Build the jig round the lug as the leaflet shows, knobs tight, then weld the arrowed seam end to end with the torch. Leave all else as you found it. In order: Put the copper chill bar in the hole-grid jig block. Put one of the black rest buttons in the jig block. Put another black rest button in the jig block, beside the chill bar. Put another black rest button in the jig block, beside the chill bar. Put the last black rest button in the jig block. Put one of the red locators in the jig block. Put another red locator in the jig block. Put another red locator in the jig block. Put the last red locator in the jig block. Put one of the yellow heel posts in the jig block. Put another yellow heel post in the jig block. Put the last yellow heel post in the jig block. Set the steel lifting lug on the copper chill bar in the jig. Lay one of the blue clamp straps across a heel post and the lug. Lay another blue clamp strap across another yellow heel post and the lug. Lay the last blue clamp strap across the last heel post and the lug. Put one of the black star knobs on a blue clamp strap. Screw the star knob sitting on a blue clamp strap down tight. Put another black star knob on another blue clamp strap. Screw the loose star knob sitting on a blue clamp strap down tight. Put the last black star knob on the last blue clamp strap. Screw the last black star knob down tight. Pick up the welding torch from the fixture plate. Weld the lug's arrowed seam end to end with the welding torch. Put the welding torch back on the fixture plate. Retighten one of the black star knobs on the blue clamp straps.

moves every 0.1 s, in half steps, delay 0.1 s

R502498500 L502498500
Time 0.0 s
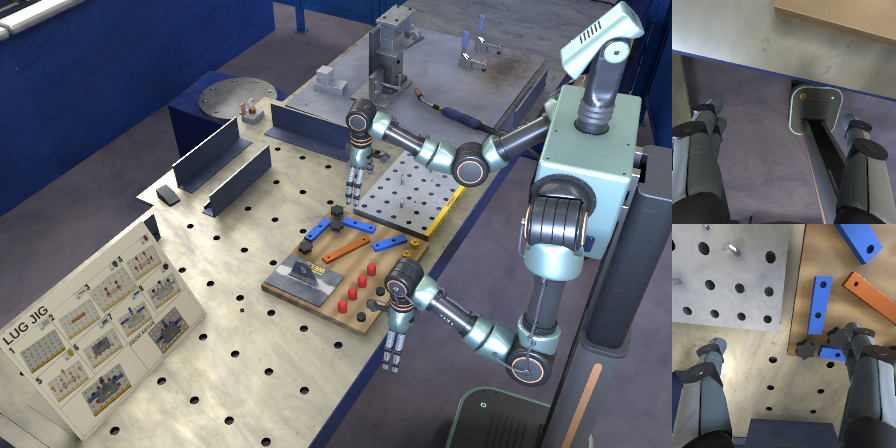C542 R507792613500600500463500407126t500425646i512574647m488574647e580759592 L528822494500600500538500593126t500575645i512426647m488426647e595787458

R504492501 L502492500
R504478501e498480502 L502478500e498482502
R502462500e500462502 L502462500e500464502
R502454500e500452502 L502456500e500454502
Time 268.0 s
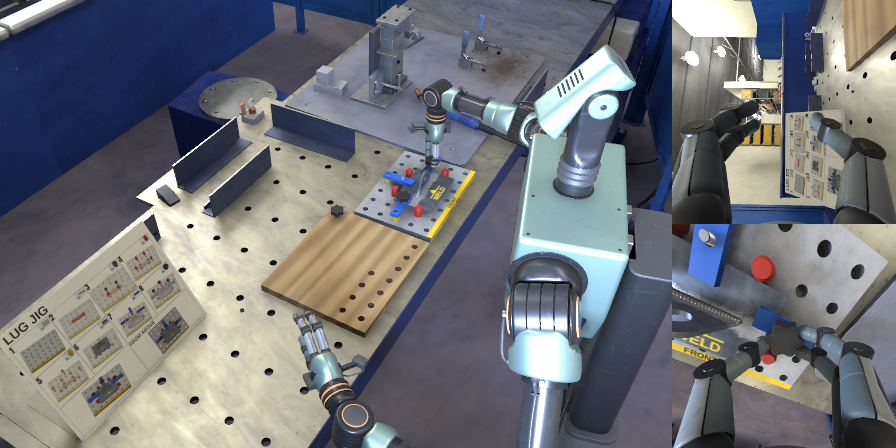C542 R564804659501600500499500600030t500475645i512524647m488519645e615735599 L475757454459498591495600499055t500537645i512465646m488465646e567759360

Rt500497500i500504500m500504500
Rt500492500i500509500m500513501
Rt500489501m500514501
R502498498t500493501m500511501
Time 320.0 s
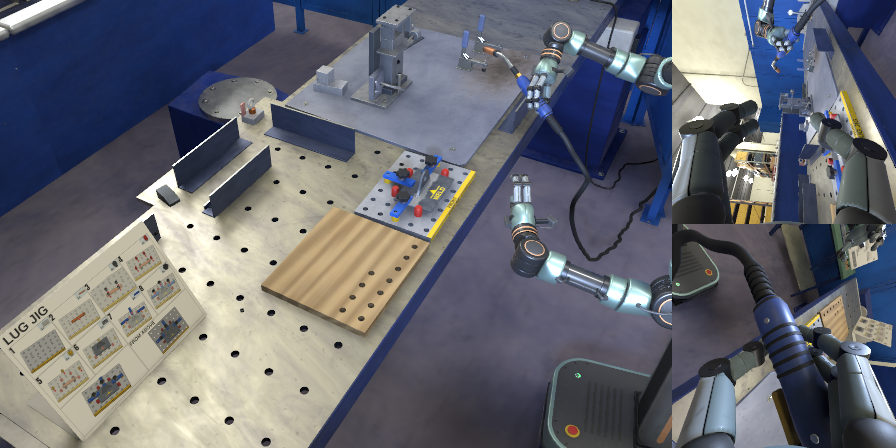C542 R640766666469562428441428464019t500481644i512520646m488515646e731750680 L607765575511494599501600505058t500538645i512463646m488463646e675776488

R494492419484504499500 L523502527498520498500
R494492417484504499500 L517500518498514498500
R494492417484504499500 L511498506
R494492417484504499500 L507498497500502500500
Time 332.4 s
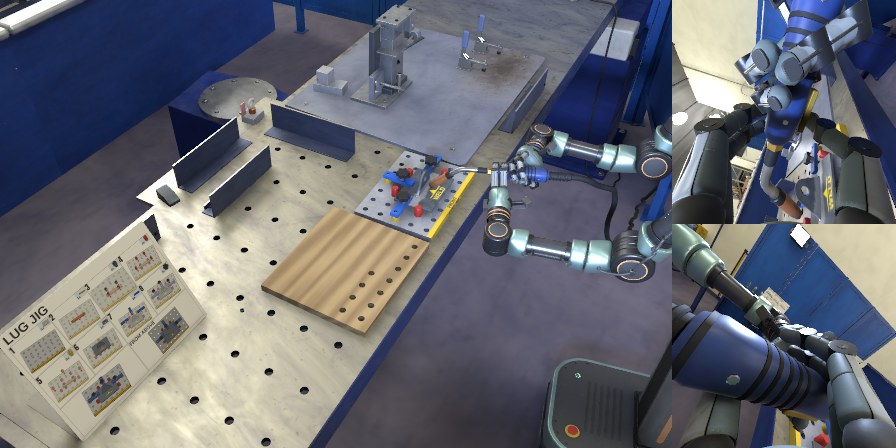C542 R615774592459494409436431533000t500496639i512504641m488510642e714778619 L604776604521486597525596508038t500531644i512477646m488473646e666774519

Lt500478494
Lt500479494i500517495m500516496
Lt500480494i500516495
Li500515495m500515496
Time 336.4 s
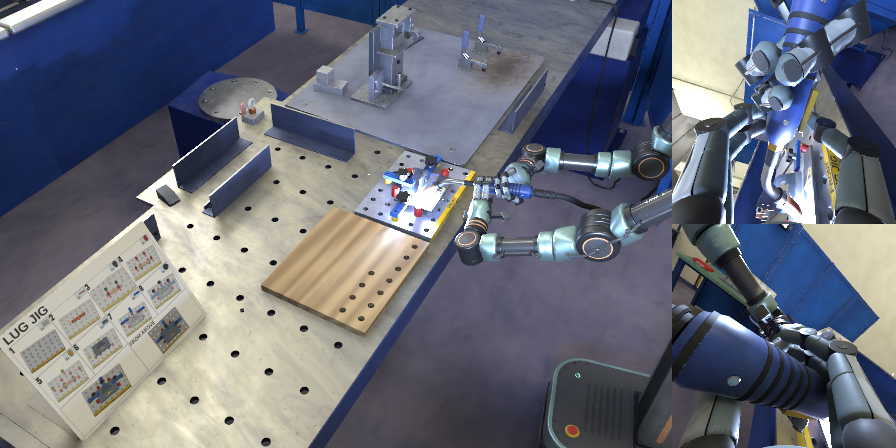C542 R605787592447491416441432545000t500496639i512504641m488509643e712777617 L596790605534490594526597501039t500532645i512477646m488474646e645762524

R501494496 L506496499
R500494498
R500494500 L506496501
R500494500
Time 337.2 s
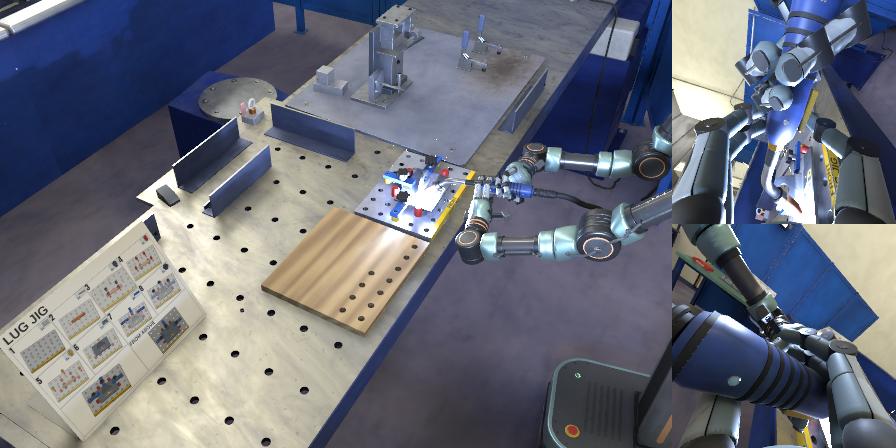C542 R606787593447491416441432545000t500496639i512504641m488509642e712778618 L597790606534490594526597501039t500532645i512477646m488474646e645762525

R500494498 L506496501
R500494498
R500494498 L506496501
R502494498
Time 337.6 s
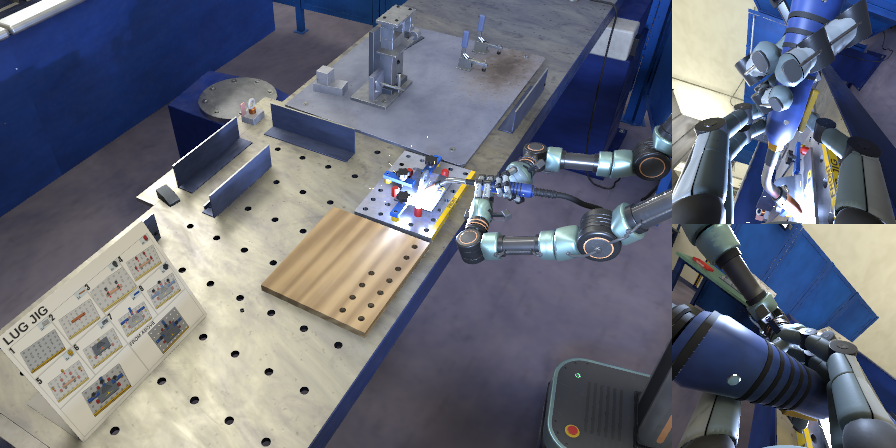C542 R606787594447491416441432545000t500496639i512504641m488509642e712778618 L597790607534490594526597501039t500532645i512477646m488474646e645762525

R502494498 L506496501
R500494498
R500494498 L504496501
R500494498
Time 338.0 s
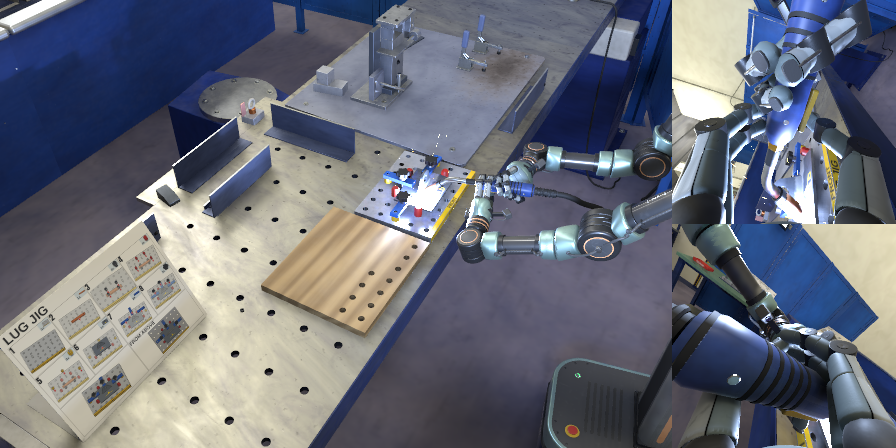C542 R607787594446491416441432545000t500496639i512504641m488509642e713778618 L598790607534490594526597501039t500532645i512477646m488474646e646762525

R502494498 L506496499
R502494498 L506496499
L506496501
R500494498
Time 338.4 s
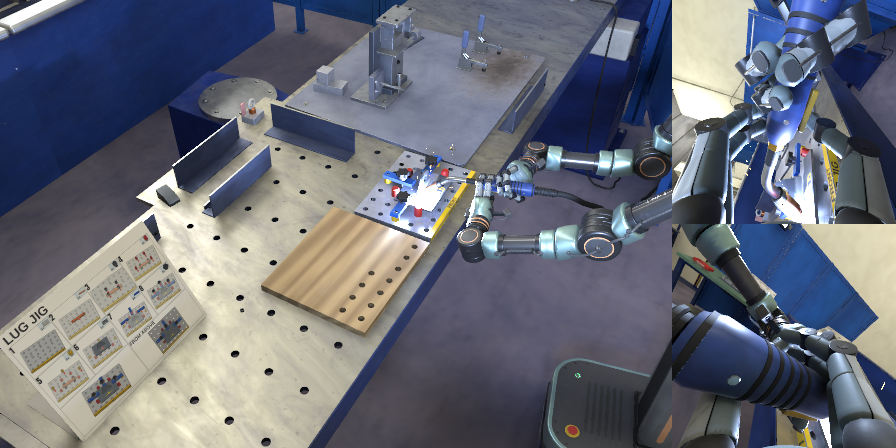C542 R607787595447491416441432545000t500496639i512504641m488509642e713778619 L598790608534490594526597501039t500532645i512477646m488474646e646762526

R500494498 L504496501
R500494498
R502494498 L506496499
R502494498 L506496499
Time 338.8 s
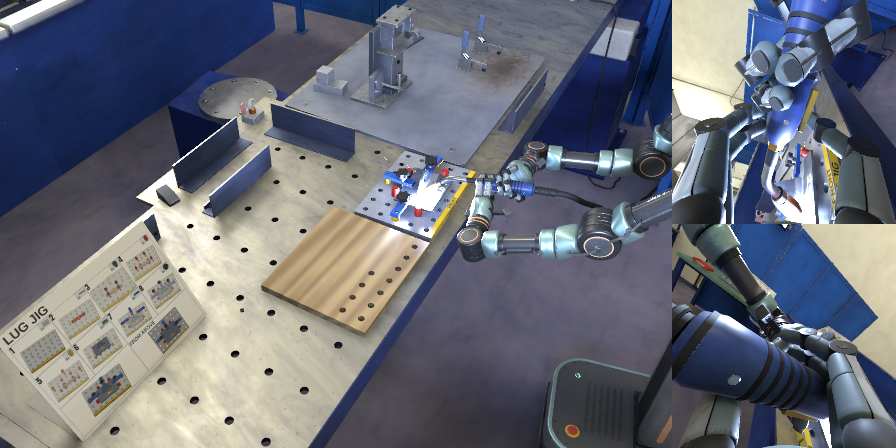C542 R607787595447491416441432545000t500496639i512504641m488509642e713778619 L598790608534490594526597501039t500532645i512477646m488474646e646762526

R502494498 L506496499i500510497m500510498
L506496501
R500494498
R502494498 L506496501
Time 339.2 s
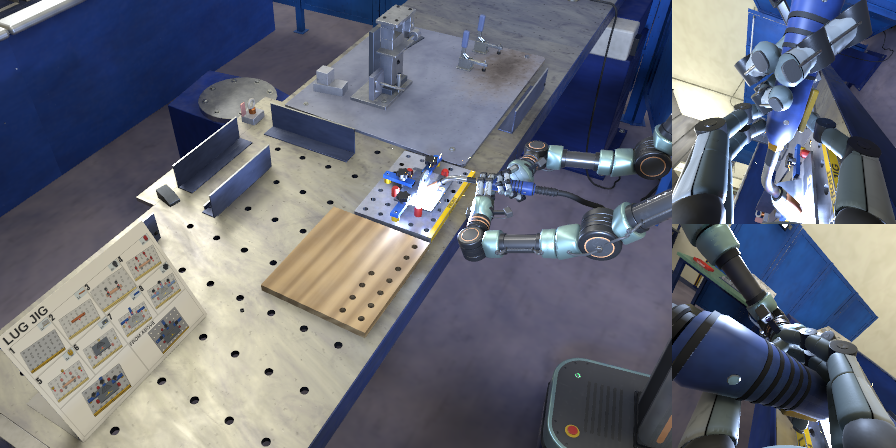C542 R608787596446491416441432545000t500496639i512504641m488509642e714778620 L599790609534490594526597501039t500532645i512477646m488474646e646762526

R502494498
R502494498 L506496499
L506496499
R502494498 L506496501
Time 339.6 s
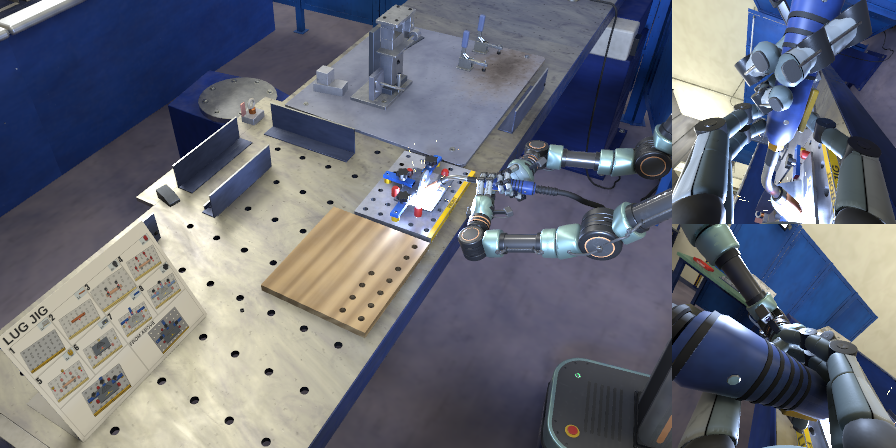C542 R608787596446491416441432545000t500496639i512504641m488509642e714778620 L599790609534490594526597501039t500532645i512477646m488474646e647763526

hold
R500494498 L504496501
R500494498 L506496501
R502494498
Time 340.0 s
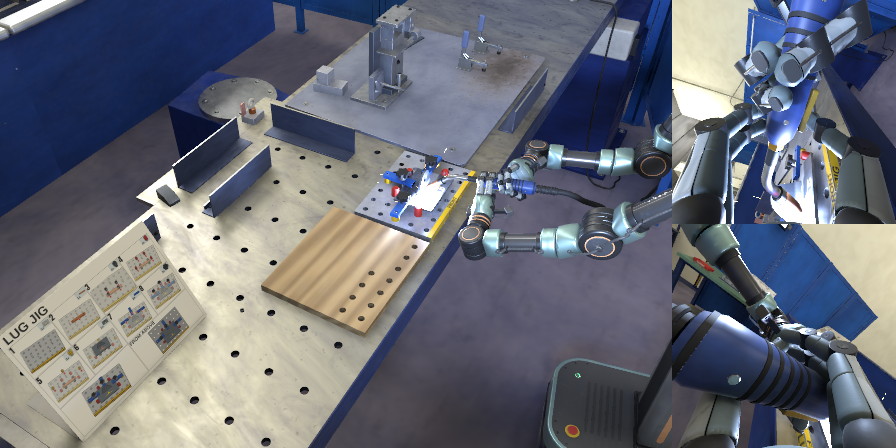C542 R608787597446491416441432545000t500496639i512504641m488509642e714778620 L599790610534490594526597501039t500532645i512477646m488474646e647763527

R502494498 L506496499
R502494498 L506496499
L506496501
R502496498
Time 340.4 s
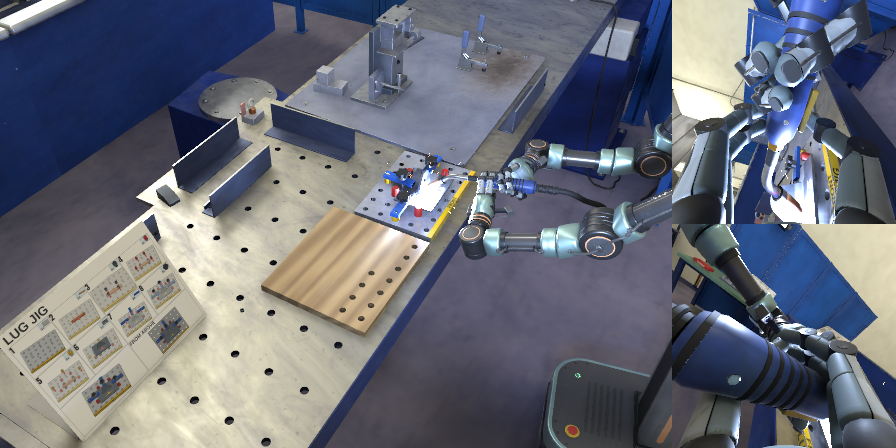C542 R609787598446491416441432545000t500496639i512504641m488509642e715778621 L600790611534490594526597501039t500532645i512477646m488474646e647763527

L504496501
R500494498
R500494498 L506496499
R502494498 L506496499
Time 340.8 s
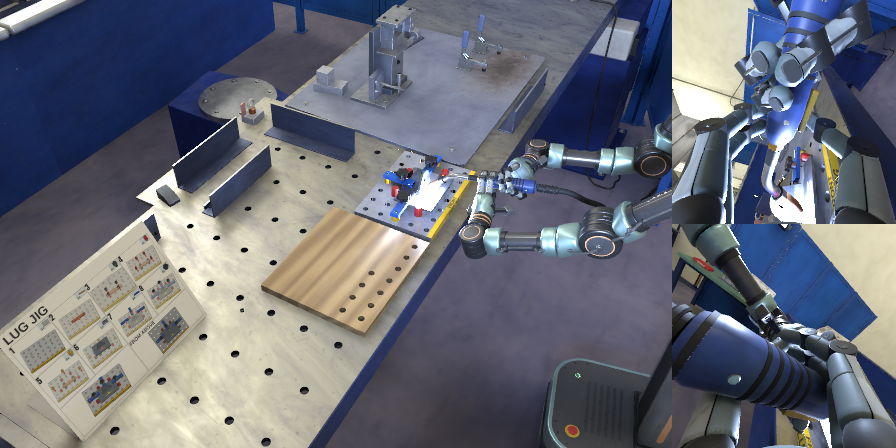C542 R609787598446491416441432545000t500496639i512504641m488509642e715778621 L600790611534490594526597501039t500532645i512477646m488474646e647763527

R505494497 L508494500
R510484492 L513486495
R516476489 L520478490
R515478489 L516480489
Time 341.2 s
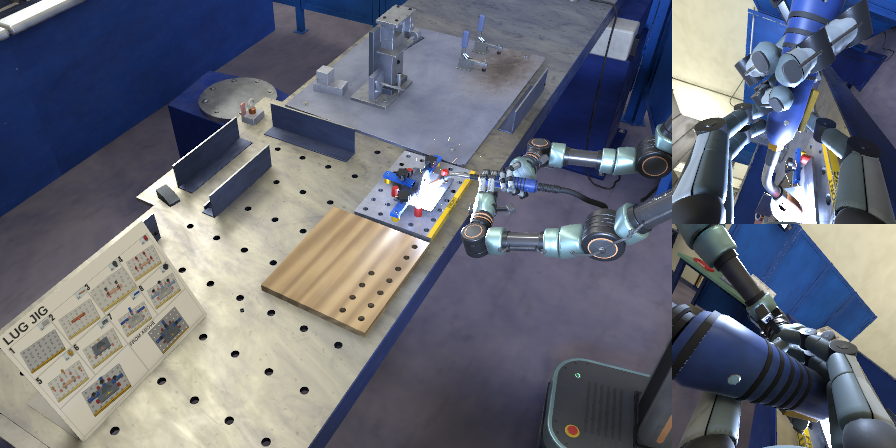C542 R611785598446491416441432545000t500496639i512504641m488509642e717779620 L602788611534491594526597500039t500532645i512477646m488474646e651766526

L509490494
L503496496
hold
hold
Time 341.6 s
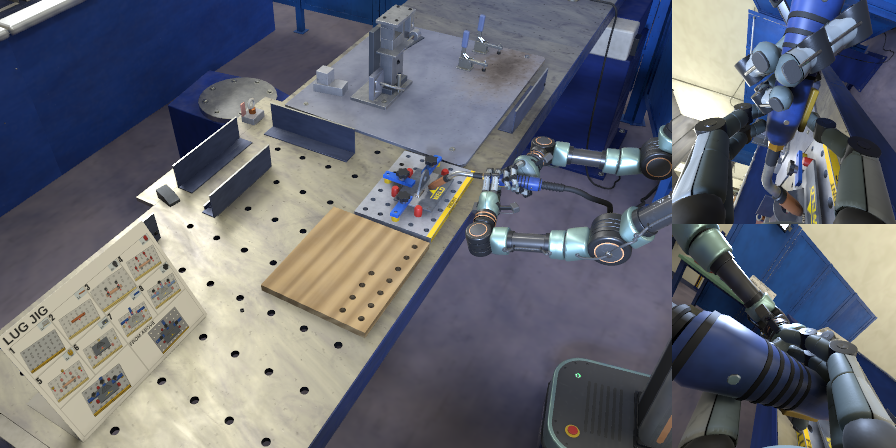C542 R612784597446491416441433545000t500496639i512504641m488509642e718779620 L603787610534490594526597501039t500532645i512477646m488474646e653766526

hold
hold
hold
hold
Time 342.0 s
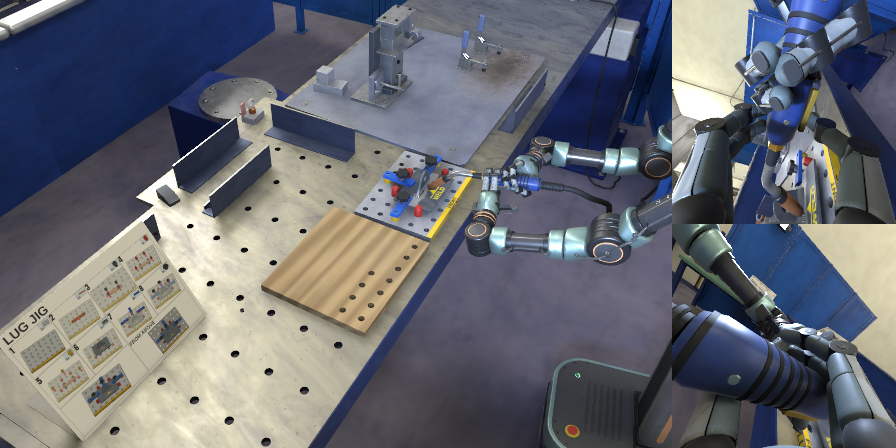C542 R612784597446491416441432545000t500496639i512504641m488509642e718779620 L603787610534490594526597501039t500532645i512477646m488474646e653767526

hold
hold
R491500494 L495502497
R485506493 L489508494
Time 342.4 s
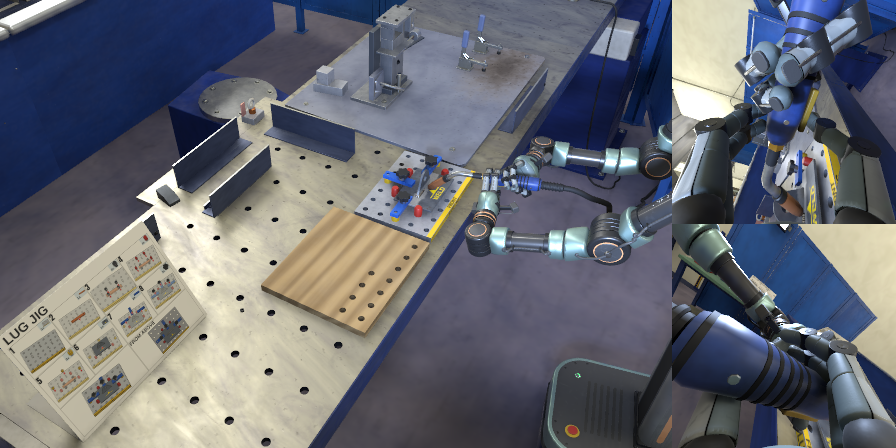C542 R611785597446491416441433545000t500496639i512504641m488509642e717779620 L602788610534490594526597501039t500532645i512477646m488474646e652766526

R485508495 L489508496
R488506498 L494506499
R494500501 L500502502
R500496500 L504498503
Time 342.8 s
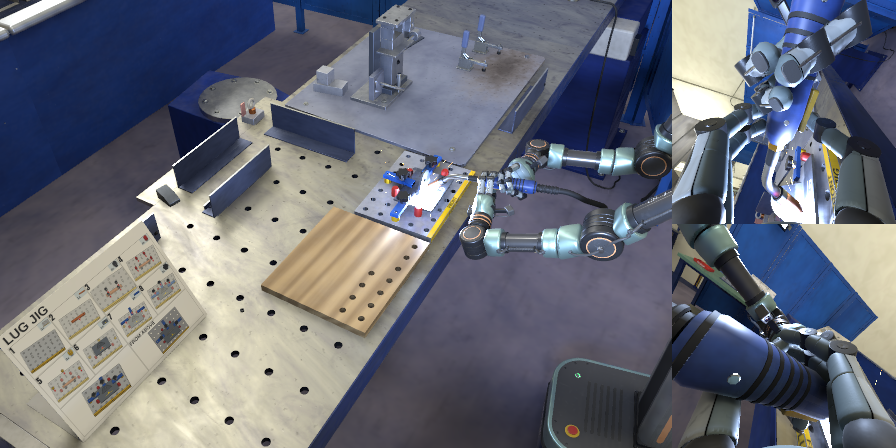C542 R608787598446491416441433545000t500496639i512504641m488509642e715778621 L600790610534490594526597501039t500532645i512477646m488474646e648763527

R504494501 L508496502
R504494501 L508496502
L508496502
R502496498 L506496501t500486496i500509498m500509498
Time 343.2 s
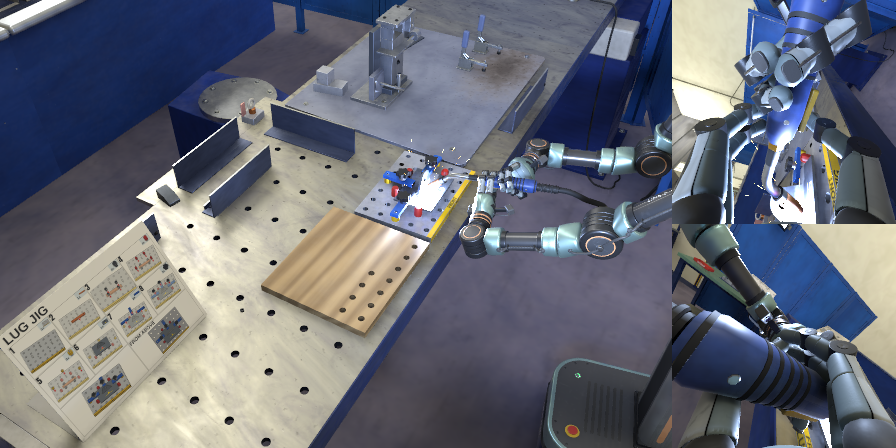C542 R609787598446491416441433545000t500496639i512504641m488509642e715778621 L600790611534490594526597501039t500532645i512477646m488474646e648763527

R502496500 L506498501
L506496501
R502494498 L506496501
R502494498
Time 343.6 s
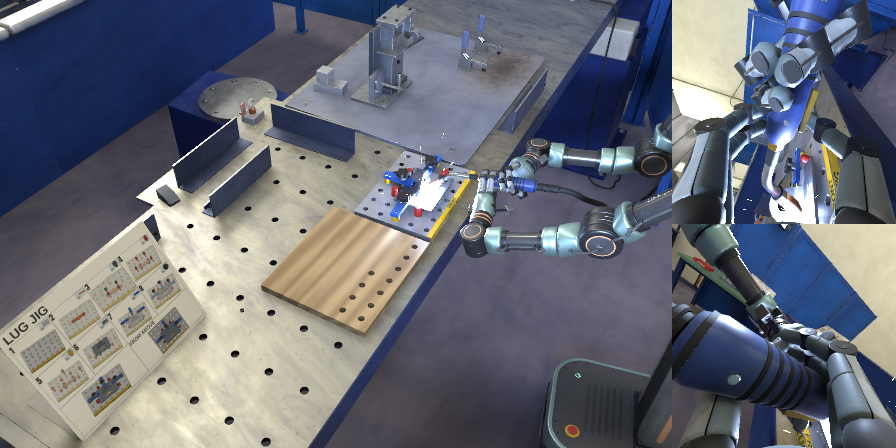C542 R610787599446491416442432545000t500496639i512504641m488509642e716778622 L601790612534490594526597501039t500532645i512477646m488474646e648763528

L504496499
R500494498t500508497 L504496501
R500494500
L506496501
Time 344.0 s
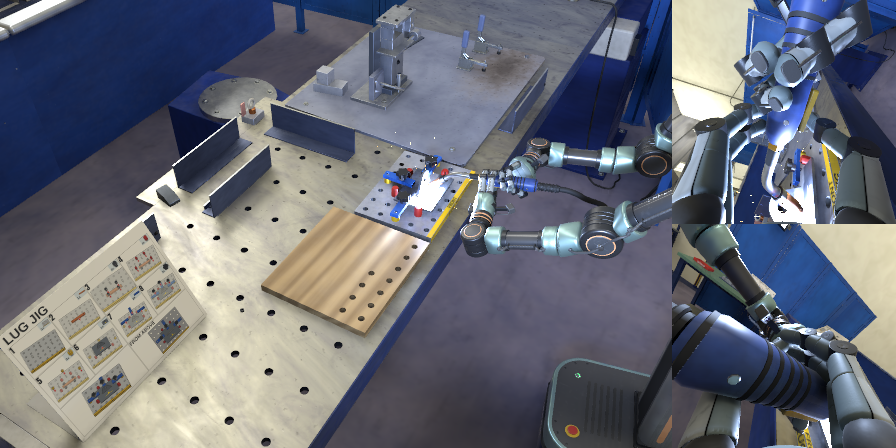C542 R610787600446491416442432545000t500496639i512504641m488509642e716778622 L601790613534490594526597501039t500532645i512477646m488474646e648763528

R502496498
L506496499
R502494498 L506496499
hold
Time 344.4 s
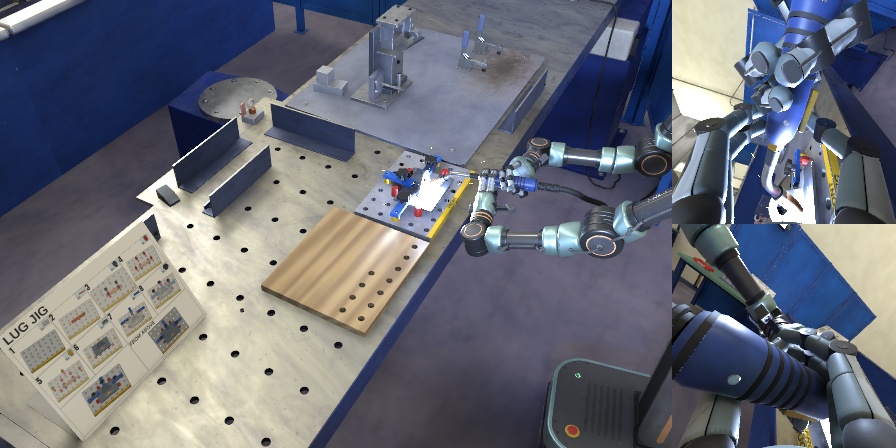C542 R610787600446491416442432545000t500496639i512504641m488509642e716778623 L601790613534490594526597501039t500532645i512477646m488474646e649763528

R500494498 L506496501
R500496498
R500494498
R502494498 L506496499
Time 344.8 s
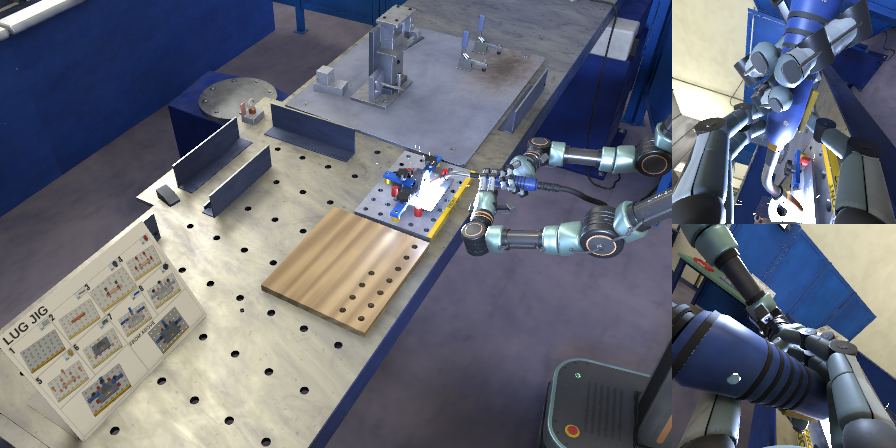C542 R610787601446491416442432545000t500496639i512504641m488509642e716778623 L602790614534490594526597501039t500532645i512477646m488474646e649763529

L506496501
R500496498
R500494498 L504496501
R500494498
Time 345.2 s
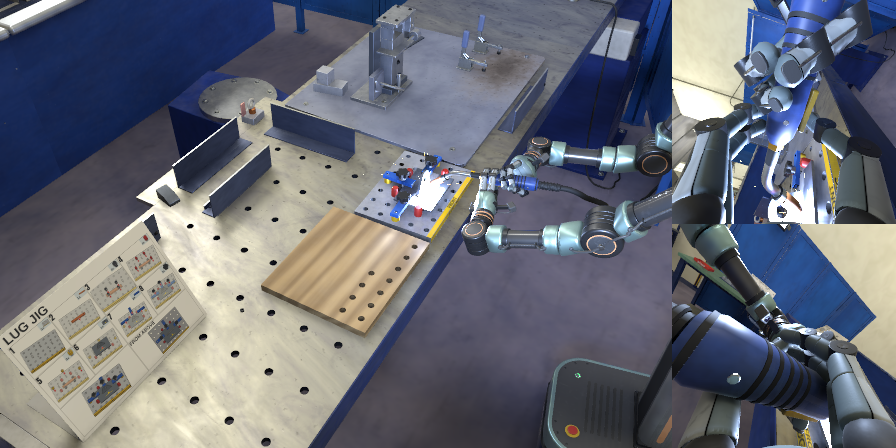C542 R611787601446491416442432545000t500496639i512504641m488509642e717778623 L602790614534490594526597501039t500532645i512477646m488474646e649763529

R500494498 L506496501
R502494498
R502494498 L506496499
R500494498 L506496499
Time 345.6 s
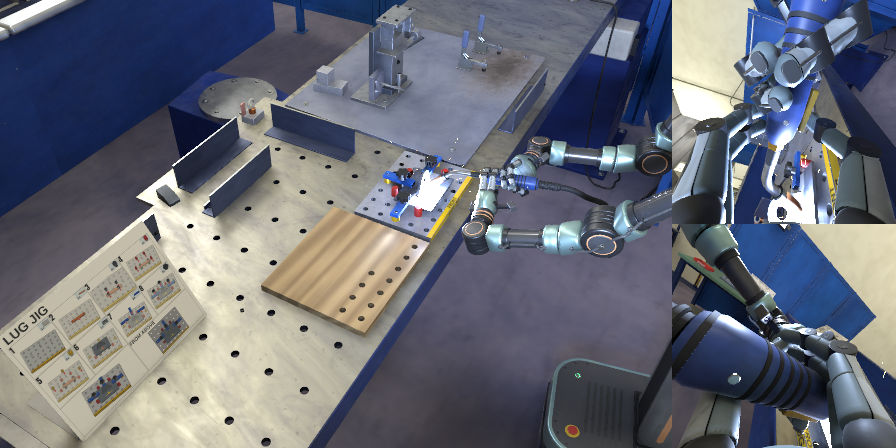C542 R611787602446491416442432545000t500496639i512504641m488509642e717778624 L602790615534490594526597501039t500532645i512477646m488474646e649763529

R500494498
R500494500 L506496501
hold
R502496498
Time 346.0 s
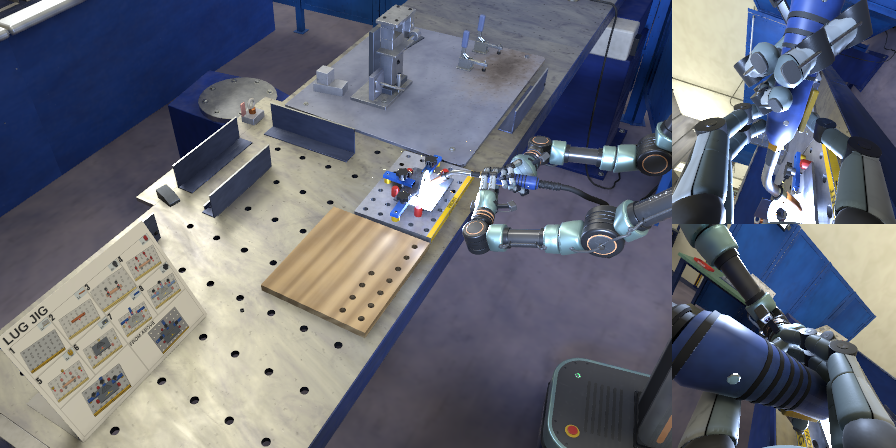C542 R611787602446491416442433545000t500496639i512504641m488509642e717778624 L603790615534490594526597501039t500532645i512477646m488474646e649763529

R502494498 L506496499
hold
R500494498 L504496501
R500496500 L504496501
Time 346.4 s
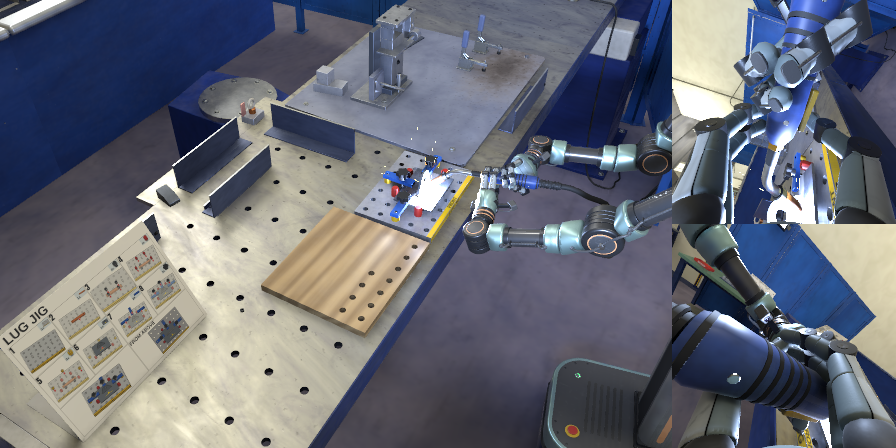C542 R612787603446491416442433545000t500496639i512504641m488509642e717778624 L603790616534490594526597501039t500532645i512477646m488474646e650763530

L506496501
R500494498
R502494498 L506496499t500485496i500510497m500510497
L506496499
